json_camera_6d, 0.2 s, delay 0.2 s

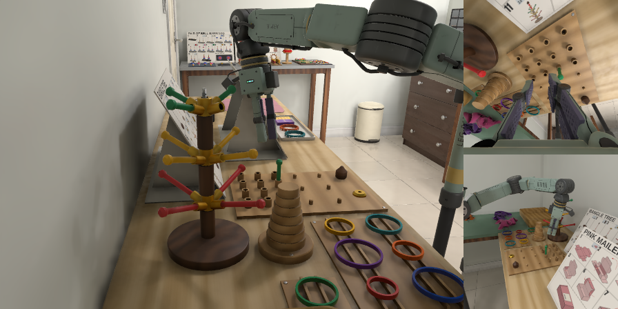R 76 -50 872, 15 98 14, 41 -19 89, 28. Base. Camera 399, 0 -94 -34
{"arm": {"position": [0.076, -0.050, 0.872], "rotation": [-0.898, 0.077, 0.433, 0.413, -0.191, 0.891], "gripper": 0.028}, "base": [0.000, 0.000, 0.000]}

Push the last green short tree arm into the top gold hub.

{"arm": {"position": [0.111, -0.019, 0.915], "rotation": [-0.876, 0.108, 0.469, 0.419, -0.308, 0.854], "gripper": 0.028}, "base": [0.000, 0.000, 0.000]}
